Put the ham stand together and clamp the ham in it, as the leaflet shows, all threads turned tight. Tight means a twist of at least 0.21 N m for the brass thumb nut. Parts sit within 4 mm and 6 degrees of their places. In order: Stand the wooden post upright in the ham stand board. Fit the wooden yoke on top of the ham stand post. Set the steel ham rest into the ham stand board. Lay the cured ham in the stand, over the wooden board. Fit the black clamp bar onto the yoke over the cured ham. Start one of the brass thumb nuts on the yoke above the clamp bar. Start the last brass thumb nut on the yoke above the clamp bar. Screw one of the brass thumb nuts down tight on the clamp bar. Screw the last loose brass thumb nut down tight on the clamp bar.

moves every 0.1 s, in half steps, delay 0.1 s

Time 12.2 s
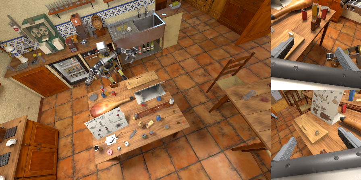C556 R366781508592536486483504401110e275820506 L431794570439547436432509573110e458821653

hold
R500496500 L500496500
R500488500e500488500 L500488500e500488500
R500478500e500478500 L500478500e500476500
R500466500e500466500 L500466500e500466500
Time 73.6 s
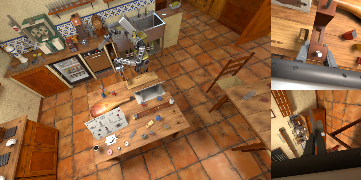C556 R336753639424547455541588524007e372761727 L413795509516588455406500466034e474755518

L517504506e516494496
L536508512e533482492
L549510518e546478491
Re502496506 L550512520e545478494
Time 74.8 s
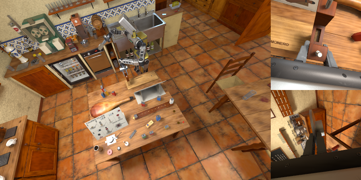C556 R336753639424547455541588524007e372760727 L424805513516588454406500466034e484752517

L503514501
hold
hold
hold
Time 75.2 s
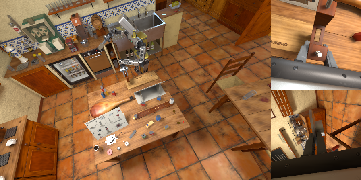C556 R336753639424547455541588524007e372760727 L424807513516587454406499466034e484753517

L500502500502500499523
hold
hold
hold
L498488505
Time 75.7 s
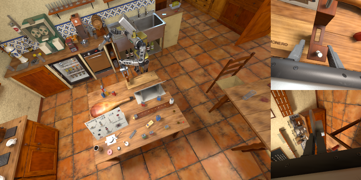C556 R336753639424547455541588524007e372760727 L424808513516588454406500466057e484753517

L495470515
L490450525
L489436534e480464503
L488428536503506501500e481448505
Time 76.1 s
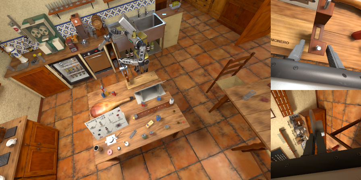C556 R336753639424547455541588524007e372760727 L423802516516588455406500466057e482751517

Re499502498 L486428537503514501500e489438506
L488438530505528502500e505446507
L489450523510542503500e525462504
L492460518510552505500
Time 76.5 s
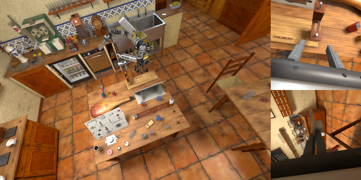C556 R336753639424548455541588524007e372761727 L420786524508589455402499481057e482738518

L494466517510556503500
L493464515505558502500
L493464515503558503500
L492466518503560503500
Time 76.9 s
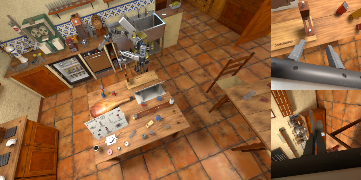C556 R336753639424547455541588524007e372761727 L418778527488591461403497522057e490737518

L492468518501560504500
L492468518498560505500
L490468519495562504500
L486466520491562505500
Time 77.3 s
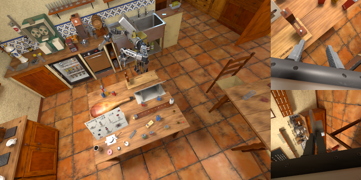C556 R336753639424547455541588524007e372761727 L416771531470591470422495562057e497738518

L482466521489560506500
L482470520489554504500
L482478515491542503500
L489486511493526503500
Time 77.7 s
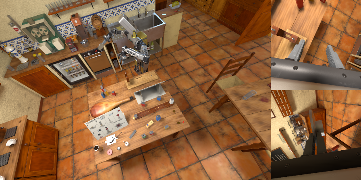C556 R336753639424547455541588524007e372761727 L413765535458588478450498587057e499738518

hold
hold
L500500500
hold
B498500502
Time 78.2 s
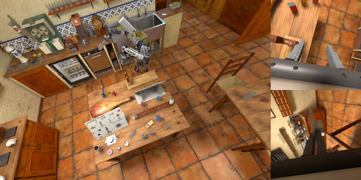C556 R336753639424547455541588524007e372761727 L412763537454587480461500592057e499738518

B493500510
B485500521
B476499532
R506494500 L506498500 B468499542
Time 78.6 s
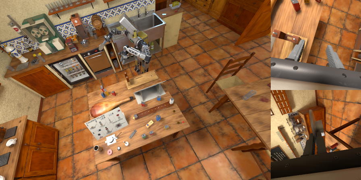C556 R341753634427548451539588527007e373761725 L422764536456587478456500590057e510738523

B462498552
R504496499 B456498560
B451497567
L503498501 B447497573
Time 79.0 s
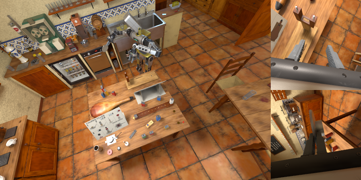C556 R357753623435548441535588532007e374761719 L452764539459587472443500582057e536738535

B444496577
L503500501 B441496580
B441495581
R501496502 B441495580
